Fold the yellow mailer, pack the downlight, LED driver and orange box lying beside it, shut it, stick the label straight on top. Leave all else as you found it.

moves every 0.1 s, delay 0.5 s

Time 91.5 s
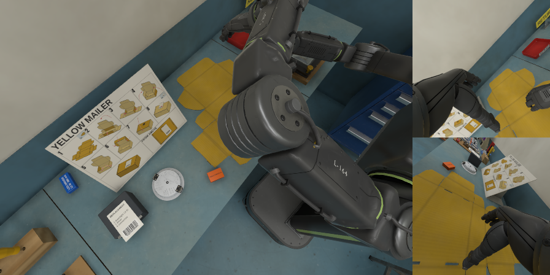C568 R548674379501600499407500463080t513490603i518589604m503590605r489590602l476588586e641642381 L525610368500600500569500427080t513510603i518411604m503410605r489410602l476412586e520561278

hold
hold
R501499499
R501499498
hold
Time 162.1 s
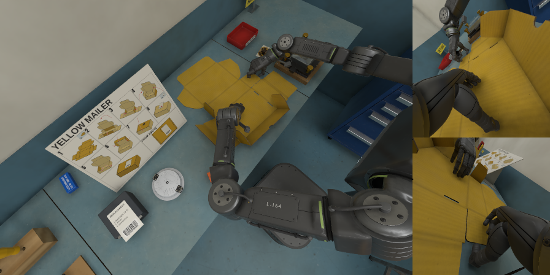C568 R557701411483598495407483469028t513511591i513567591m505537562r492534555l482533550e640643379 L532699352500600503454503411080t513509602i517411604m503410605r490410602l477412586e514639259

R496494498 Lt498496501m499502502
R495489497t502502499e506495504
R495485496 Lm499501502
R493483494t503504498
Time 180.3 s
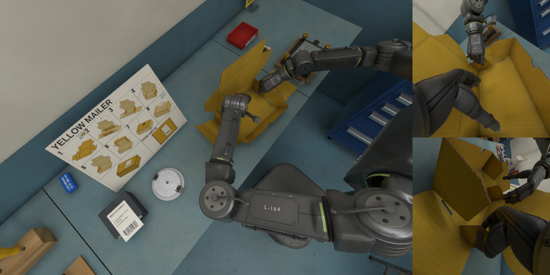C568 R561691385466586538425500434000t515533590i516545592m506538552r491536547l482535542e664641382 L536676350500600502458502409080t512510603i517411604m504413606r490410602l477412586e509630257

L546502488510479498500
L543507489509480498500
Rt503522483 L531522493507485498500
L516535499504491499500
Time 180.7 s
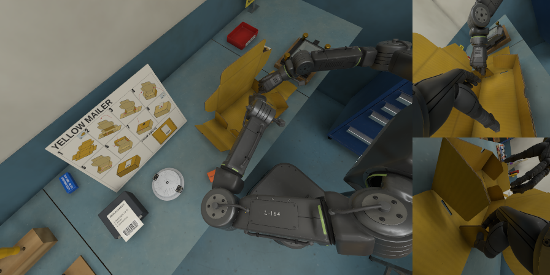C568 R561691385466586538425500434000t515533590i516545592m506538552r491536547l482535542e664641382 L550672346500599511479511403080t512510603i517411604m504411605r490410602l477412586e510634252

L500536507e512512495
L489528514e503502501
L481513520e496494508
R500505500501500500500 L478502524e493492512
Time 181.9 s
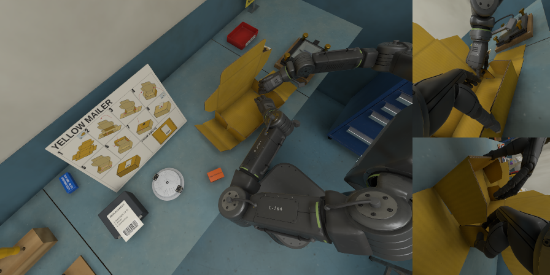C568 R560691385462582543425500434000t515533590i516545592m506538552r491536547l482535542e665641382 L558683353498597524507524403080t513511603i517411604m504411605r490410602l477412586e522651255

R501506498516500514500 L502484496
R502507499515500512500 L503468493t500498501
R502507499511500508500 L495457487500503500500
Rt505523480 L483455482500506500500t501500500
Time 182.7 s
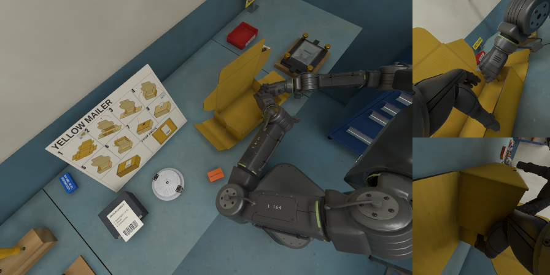C568 R560690386441547566425499434000t514533590i516544592m505538552r491536547l482535542e674654369 L557676354498597524507524403080t513510603i517411604m504411605r490410602l477412586e520648257

L447490457498515500500
L446491457499515499500
L446495459499514499500
L445499461500512499500
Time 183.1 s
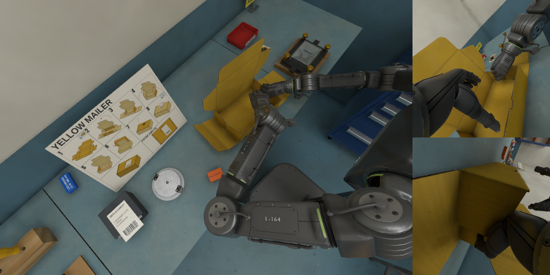C568 R560690386442547566425500434000t514533590i516544592m505538552r491536547l482535542e675654368 L547665344500597523497523403080t513510603i517411604m504411605r490410602l477412586e512638248

L444505463501511500500
L444510464502510500500
L445514465502510500500
L445516466502510499500
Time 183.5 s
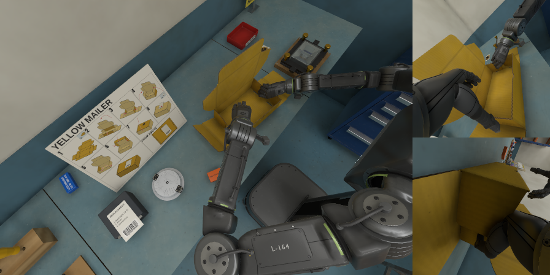C568 R560690386442547566425500434000t514533590i516544592m505538552r491536547l482535542e675654368 L530663329504598520479521404080t513511603i517411604m504411605r490410602l477412586e507621228

L446516466501510499500
L449515468502510500500
L465510477501507500500
L482505488
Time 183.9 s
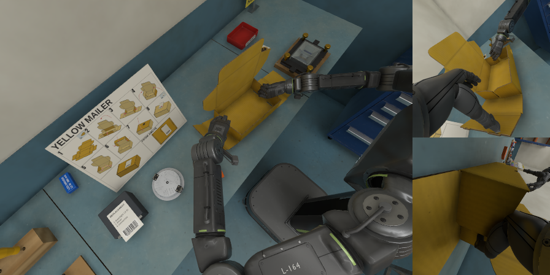C568 R560690386442547566425500434000t514533590i516544592m505538552r491536547l482535542e675654368 L511665316508598521467522408080t513511603i517411604m504411605r490410602l477412586e509614216

hold
hold
hold
hold
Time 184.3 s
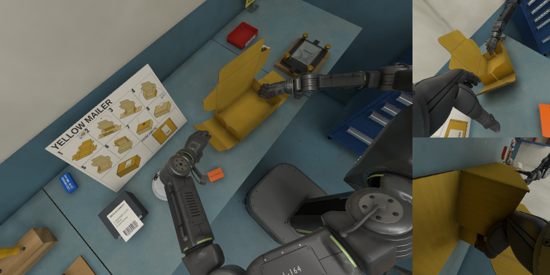C568 R560690385442547566425501434000t514533590i516544592m505538552r491536547l482535542e675654368 L493670305511597522457524413080t513511603i517411604m504411605r490410602l477412586e510616214

hold
hold
L502499501
hold
hold
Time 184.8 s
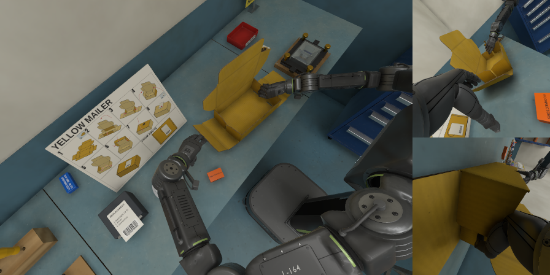C568 R560690385442547566425501434000t514533590i516544592m505538552r491536547l482535542e675654368 L490671303512597521456524414080t513511603i517411604m504411605r490410602l477412586e510616214

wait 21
L497520505503503499500t500495501i500502501m500501500r500502500l500501501
L495540511507506497500t500491502i500510502m500507500r500507500l500505503
L503549519510509494500t500491501m500511500r500511500l500508504e499536533
L516541526511510493500m500505500r500505500l500504502
L526519529510509494500t500497500m500505500r500505500l500503501
L531499530508507496500t500490501i500505500r500502500l500501501
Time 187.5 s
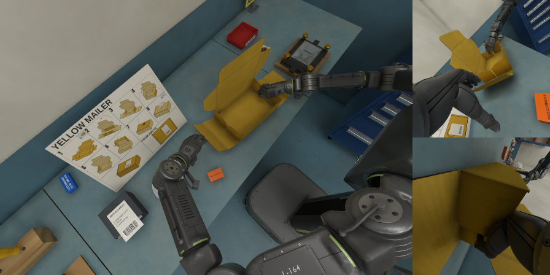C568 R560690385442547566425501434000t514533590i516544592m505538552r491536547l482535542e675654368 L490671303512597521456524414080t513511603i517411604m504411605r490410602l477412586e510616214

L532486530506506496500t501477500i500512500m500506500
L532482530505506497500t501470498i500516500m500508500
L531485531505509496500t500508499i500496500m500499500
L530491531505512495500e499509528
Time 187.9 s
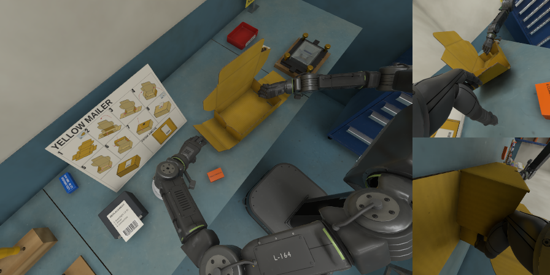C568 R560690385442547566425501434000t514533590i516544592m505538552r491536547l482535542e675654368 L491684309519594529450535421069t513501605i517421606m504419605r490419602l477419589e510626223

L528495530504512496500t499521500m500493500e499509531
L525497527502510498500i500496499e499506529
L522499522501507499500i500497499m500499500
L519501517m500501500
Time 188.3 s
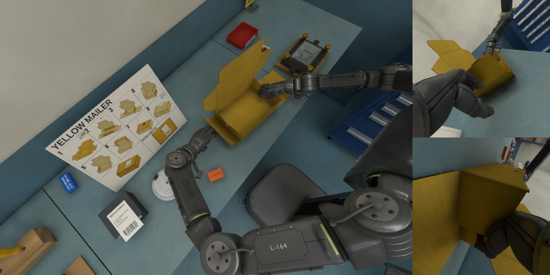C568 R560690385442547566425501434000t514533590i516544592m506538552r491536547l482535542e675654368 L501682319527590535446544428041t513482605i517431606m504425605r490421602l477420590e510630228

L515502513500501500500
L513503511i501498500
L512505510i501497500
L513506511i501497500
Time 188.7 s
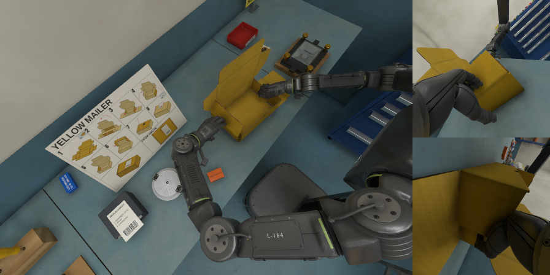C568 R560690385442547566425501434000t514533590i516544592m506538552r491536547l482535542e675654368 L510679329535587535439550438064t512499605i517423606m504420605r490421602l477420590e510633237

R502505500503500503500 L514507512499500501500i500499500m500495501
R502503499502500502500 L516507513498500503500i500501500m499494501
R502500499501500502500 L517505514495500506500m499495501
R502498499500500501500 L517503513491500510500
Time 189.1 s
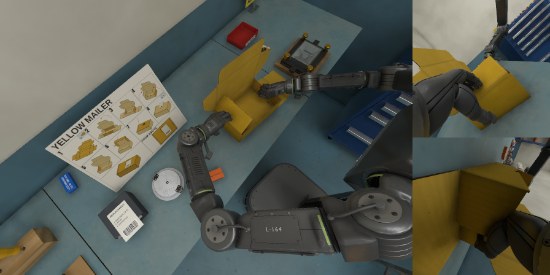C568 R560690385442547566425501434000t514533590i516544592m506538552r491536547l482535542e675654368 L515680334537586535438550440064t512500605i517423605m504423605r490421602l477420590e510635241

L517501513487500514500m500499500
L516501512485500516500i499500500e490478520
Rt505522482i506478480 L512502511485500516500m501501500
Rt504518486i505481484l500501500 L508502510485500516500m501502500
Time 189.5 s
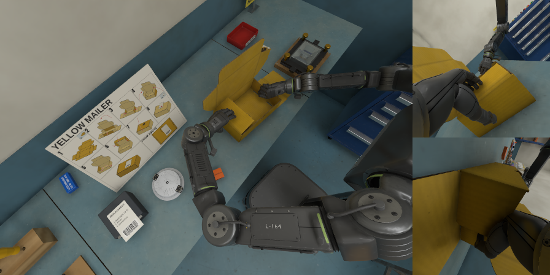C568 R560690385442548566425501434000t514533590i516544592m506538552r491536547l482535542e674654369 L519681337536587534437550440066t512500605i518420605m503421605r490421602l477420590e511636244

Rt503517487i504482486 L505503507486500515500
L504504505488500514500t500496500i500503500m500501500r500505500l500502501
Ri504483486 L503504502492500510500t500488501i500506501m500502501l500504502
L502502500t501483500i500509500m500503500
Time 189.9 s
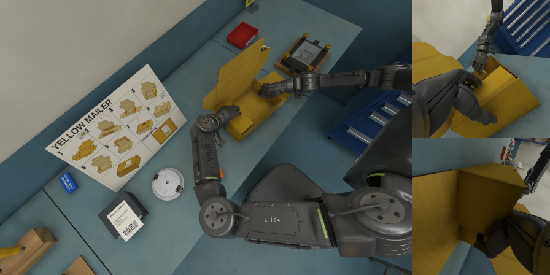C568 R560690385442548566425500434000t514533590i516544592m506538552r491536547l482535542e675654369 L525683342524594522432533435067t512500605i518421605m503419605r490421602l477420590e509632248

Lt500488501i500505501m500502500
Rt503519486i504482485 Lt500492500i500503500r500501500l500502501
Rt504522483i505481482 Lt500496500i500501500
Rt504524481i505479480 L501500500500500500500t500498500i501500500m500499500
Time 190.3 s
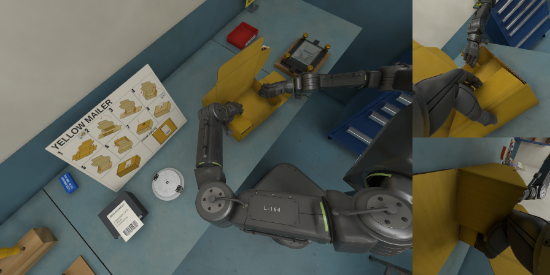C568 R560690385442548566425500434000t514532590i516543592m506538552r491536547l481536542e675654368 L526684344507600506428510431067t513501605i517422605m504420605r490422602l477420590e507626255

Rt505524480i506478478 L502501500499500501500t500487500i500506500m500502500
L504504501498501502500t501468495i500515499m500507499
L504506500498501503500t504452486i499525497m500513499
L503506500498501502500t504453485
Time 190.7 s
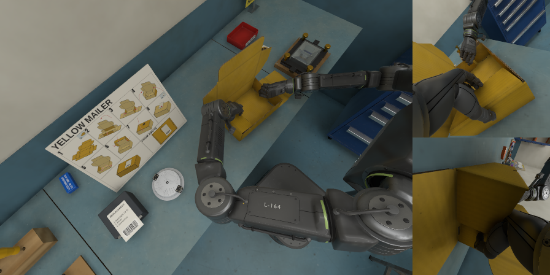C568 R560690385442548566425500434000t514532590i516543592m505538552r491536547l481536542e675654368 L526684344503600503428504431059t513496605i517426606m504422605r490426602l477424591e506625257

L502506500t504455478i500526492m500518497r500503500l500503500
L501507500t503463479i500525490m500518496r500509500l500508500
L501508500m500515497r500514500l500513500
Rt501524481i506477476 L501510500t503466480i499518493r500516500l500515500
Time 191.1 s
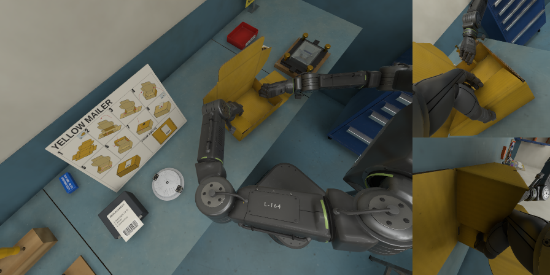C568 R560690385442548566425500434000t515532590i516543592m506538552r491536547l481536542e675654368 L526685344502600502428502431054t513494605i517429606m504424605r490426602l477425592e507624257

L501512499
L500514498
L499517498
L499518497
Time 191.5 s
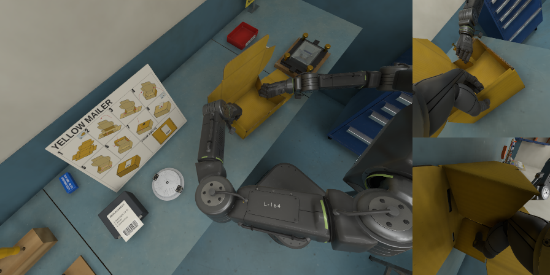C568 R560690386442547567425500434000t517532590i516544593m506538552r491536547l481536542e675654368 L525687343500600500427499431012t515471602i518448603m504444602r490429602l477429592e507625258

L499519497
Ri506477475 L499518497
L499517497
L499516497t504473483
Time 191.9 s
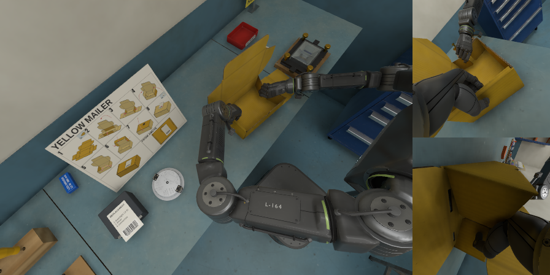C568 R560690386442547567425500434000t517532590i516544593m506538552r491536547l481536542e675654368 L525687343500600500427500432009t515469601i518449603m504447602r490445602l477444592e507625257

L498517497
R499500498 L498516496
L497515496500500499500
L497515495501500498500t504476485r500506498
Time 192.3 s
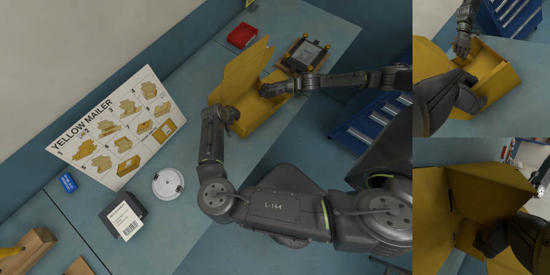C568 R560690386442547567425500434000t517532590i516544593m506538552r491536547l481536542e675654368 L524690342500600500427500432003t514465599i518450603m504448602r490445602l477444592e507627257

L496513495502500497500
L496513494504500496500l500501499e502506494
Rt500523482i506477474 L495512494505500494500
L495511494506500493500
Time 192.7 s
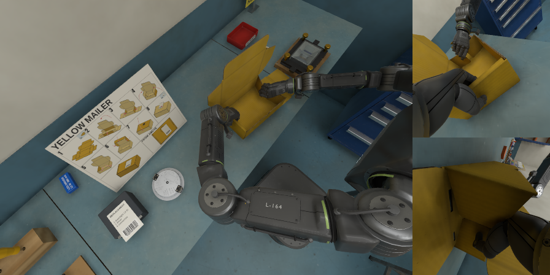C568 R561690386442547566425500434000t517532590i516544593m506538552r491536547l481536542e675654368 L524692342500600501427501432003t514463598i519448604m504447602r490445602l477444592e508628257

L495510494506499492500i498520491m500507498l501503500
L495509494507499492500
L495508494507499492500
L495508495507499493500
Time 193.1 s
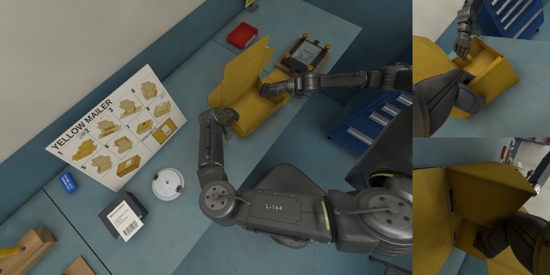C568 R561690386442547566425500434000t517532590i516544593m506538552r491536547l481536542e675654368 L524692342504600504427506432003t514461598i519447604m504445603r490445602l477444592e508629255

L496507496505498494500
L497507497503498496500t504479487l501503500
hold
hold
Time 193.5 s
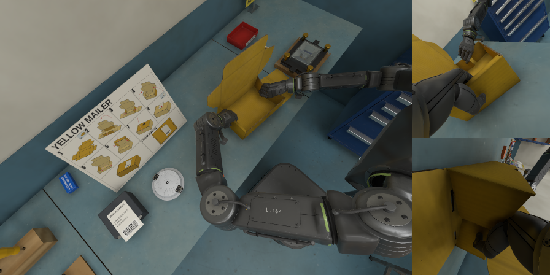C568 R561690386442547566425500434000t516532590i516543593m506538551r491536547l481536542e675654368 L523693341513598512428518433002t514460597i516446604m503445603r489444602l477442592e509632252

hold
L505508500500495505500t504481489i501519492m500506498l500503500
L510510502499494512500t502487495i501515495m500504499r501504499
L512512502499493519500t502492498i501511497m500502500l500502500
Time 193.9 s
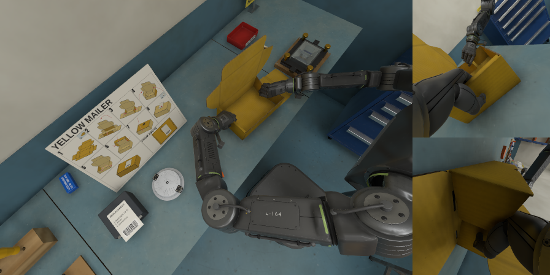C568 R560690386442547566425500434000t516532590i516543592m506538551r491536547l481536542e675654368 L522693340519597517428526435002t514460597i516447604m503446603r489445602l477441592e510634251

L512514501500495522500t501495499i501509497m501501500r500503499l501502500
L510514501503497523500t502494498i501506498m501499500l501502500
L508511500506498523500t502494498i500503499
L506509499510499520500t503493498i500501500m500498501e498496495
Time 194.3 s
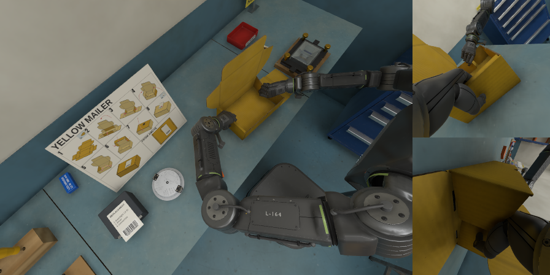C568 R560690386442548566425500434000t516532590i516543592m506538551r491536547l481536542e675654368 L523693340515597517428523434002t514461597i516447604m503446603r489445602l476441592e510634251

L505508499513499517500t503492497i500499500l500501500e500501490
L505509498514500515500t503488496i500503500m500502500
L505510497515501514500i500503500
L504511496515501513500t501489497i500505499l500501500
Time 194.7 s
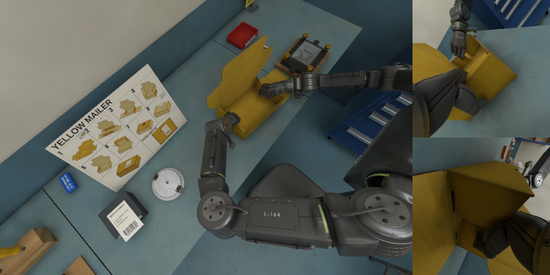C568 R560690386442548566425500434000t516532590i516543592m506538552r491536547l481536542e675654368 L524696341490598517429505430006t512467601i518450603m504446603r489448601l477443592e508629249

L502512496514501512500
L501513496512501510500t502487496
R499500499500500500500 L499500499499500498500l500501500
Rt499523483i506477474
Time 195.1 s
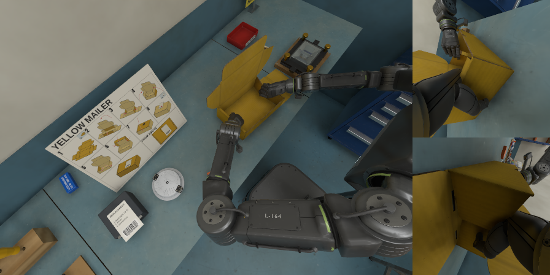C568 R560690386442547566425500434000t516532590i516543592m506538552r491536547l481536542e675654368 L525697341470591529429499429010t513471602i517450603m504446604r489448601l477445592e507628246

hold
Lt502486495i500504499m500501500l500501500
hold
hold
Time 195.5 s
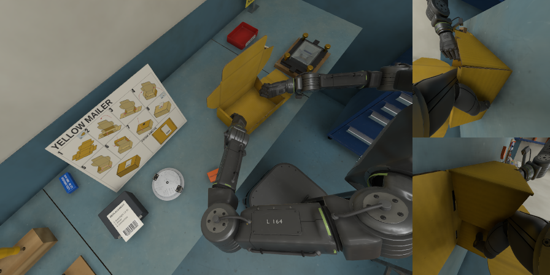C568 R561690386442547566425500434000t516532590i516543592m506538551r491536547l481536542e675654368 L526696341461584537429498429012t513474604i518452603m504447603r489448601l477445592e509633242

Ll500501500
hold
R500499498501499500500 Lt501487496
R500498497502498501500 Ll500501500
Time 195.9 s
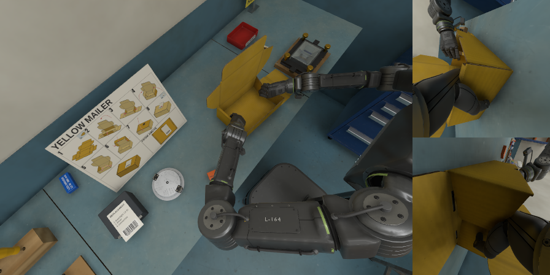C568 R560690386442548566424500435000t516532590i516543592m506538551r491536547l481536542e675654368 L525696341464587533430498429010t513472603i518453603m504448603r489448601l477446592e508631243

hold
hold
L501501500501501500500l500501500
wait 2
Ll500501500
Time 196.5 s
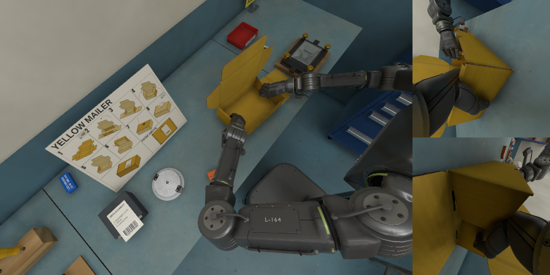C568 R560690386442548566425500434000t516532590i516543592m506538552r491536547l481536542e675654368 L525696341464587534430498429009t513472604i518453603m504448603r489448601l477448592e508631243

L500501499500502497500t502475489i499508497m500504499r500501500
L498500498499504495500t505463478i499515493m500508497r501503499l501502499
L495500497494503491500t506460474i499516492m500508497r501504499
L493499497490502487500t507460473i500519490m500507497l500502500
R499500498 L493499497489501486500i501521489m500507498
R498499497 L494499497489501487500t507462474i500522488m500508497r500502500l500501500
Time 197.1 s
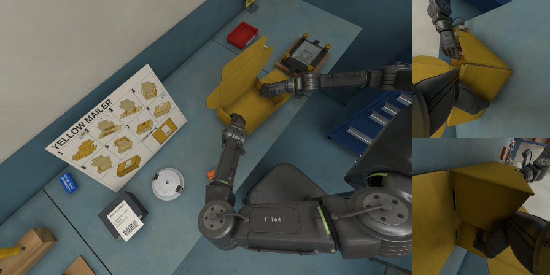C568 R560690386442547566425500434000t516532590i516543592m506538552r491536547l481536542e675654368 L525696341464587534430498429009t513472604i518454603m504448603r489448601l477449592e508631243

L494499496490501489500l501503499
R498499496 L493500495490501490500r500503499
R495499494 L490500493488500488500
R491499491 L486501490486500486500i499523487r500503499l500501500
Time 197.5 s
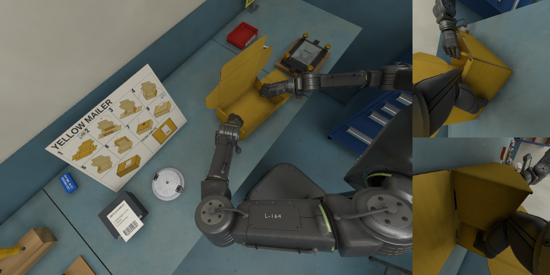C568 R560690385442547566425500434000t516532590i516543592m506538551r491536547l481536542e675654368 L524696340474593527428500431003t512468603i516453604m504452602r490451600l477451591e506626246

R488499488 L483500488490500485500
R486500486 L482500486496500486500
R485500485 L482500485502500487500
R486500485 L483501484505500489500
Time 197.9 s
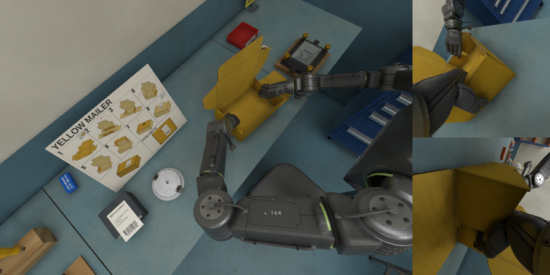C568 R560690385441547566425500433000t516532591i516543592m506538551r491536547l481536542e675654368 L522696339486598516427501432003t512468603i517453604m503452602r490451600l478451591e506624249

R487499487 L485500485506500492500
R489499489 L487500487505499494500t506463475l499503499
R491500491 L490500491503499496500
R494500493 L493500494
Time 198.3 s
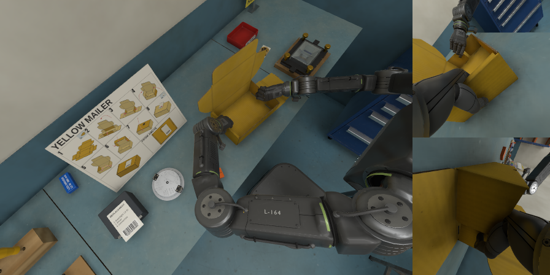C568 R556690381441546566425500434000t514532591i516543592m506538552r491536547l481536542e672657366 L517696335502600507427506432003t512468603i517453604m503452603r490451601l478451592e506626250

L496500497
hold
hold
hold
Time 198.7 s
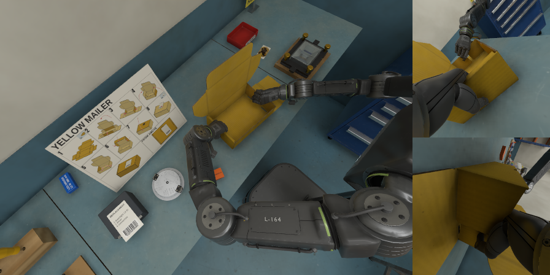C568 R551689377441546566425500433000t513532591i516543592m506538552r491536547l481536542e668660364 L512696330510599513427516433003t512468603i517453604m503452603r490451601l477450592e507629245

L501500500502498503500t505468482i499518491m501506498l499503500
L503501500503497508500t503474487i500515493m501504499r500501500l499502500
L504503500504497513500t503478490i499513494m500503499
L504505499505497516500t501481492i497511495l499503499e497490490
L505507499506498519500t500483493i494510495m500502499l500503499
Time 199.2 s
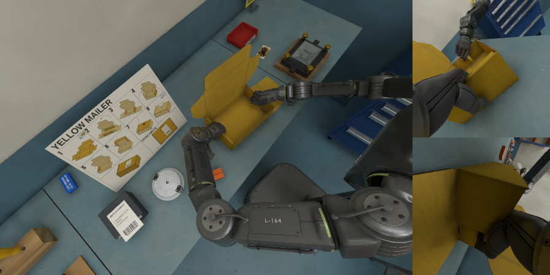C568 R550689376441547566425500433000t513532591i516543592m506538552r491536547l481536542e666661363 L511696329511599513427517434003t512468603i517453604m503452603r490451601l477450591e507629245

L504508499508498520500t501485494i498511495
L503510499511499518500t501486495l502502500
L502510499514499516500i500510496r500501500
L502511498515500515500t502487496m500501500
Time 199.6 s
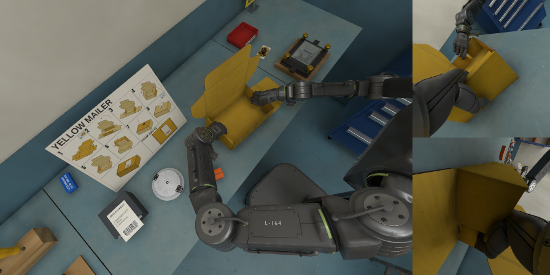C568 R550690376441547566425500433000t513532591i516543592m506538552r491536547l481536542e666661363 L511696329500599516427511432004t513469603i520453604m504452603r490451601l477450592e507628242

L502512498516500515500t503484494i500506498l500501500
L502513497515501513500m500500501
L502514496515501512500i499505498
L502515496513502509500
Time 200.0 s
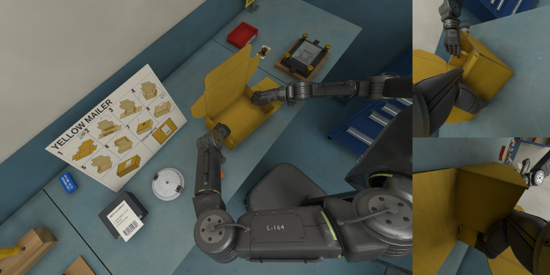C568 R550689376441546566425500433000t513532591i516543592m506538552r491536547l481536542e666661362 L512697329478594525427501431004t512470603i517454604m504452603r490451601l476451592e506624238

L498501499500500500500
hold
R498500500500500500500
Lm500500499
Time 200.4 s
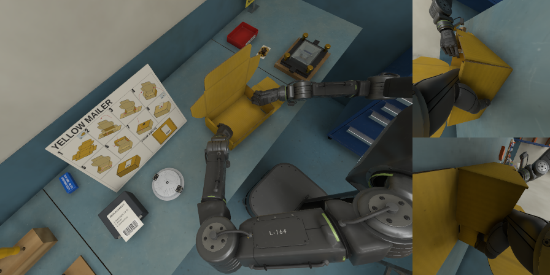C568 R550689376441546566425500433000t513532591i516543592m506538552r491536547l481536542e666661363 L511696330464586536429499430006t515472604i518454604m504452604r490451601l477452592e507624234

R501499499 Lt501484494
hold
hold
hold
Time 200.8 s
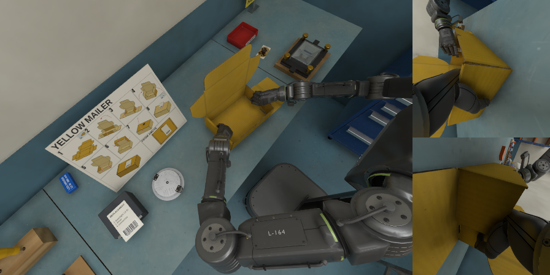C568 R550690376441547566425500433000t513532591i516543592m506538552r491536547l481536542e666661363 L511696330462586534430497429005t514471604i517454604m504452604r490451601l477452592e507625233

R501500500
hold
hold
hold
hold
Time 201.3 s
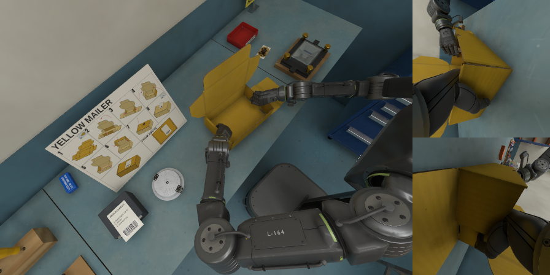C568 R550689376441547566425500434000t513532591i516543592m506538552r491536547l481536542e666661362 L510696330462585535429498429006t515471604i517454604m504451603r490451601l477452592e507624233

hold
R502499500
hold
R502499500
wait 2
R501500498501503500500t501513492i503486489 Lt500492498i500503499
R500500497501507500500t501500500i500499500 Lt501500500i500501500
R498500495500510500500t500499500i500501500 Lt500501500i500499500m500499500r500499500l500499500
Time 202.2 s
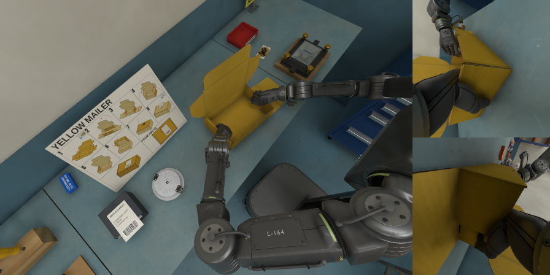C568 R550689376441547566425500434000t513532591i516543592m506538552r491536547l481536542e667661363 L510696330462585535429498429006t515471604i517454604m504451603r490451601l477452592e507624233

R495499495500512500500t500498500i500502500 L502501499t500501500i500498500m500498500r500498500l500498500
R494499494500512500500t499498500i500503500 Lt500501499i500497500m500497500r500497500l500497500
R494499494501512500500t500497500i500503500 L502502499502501500500t500502499i500497500m500496500r500496500l500496500
R495497494500511500500t500492500i499509500m500499504r500499503l500500502 L502504498507503503500t499509500i500490501m500490501r500490501l500490500
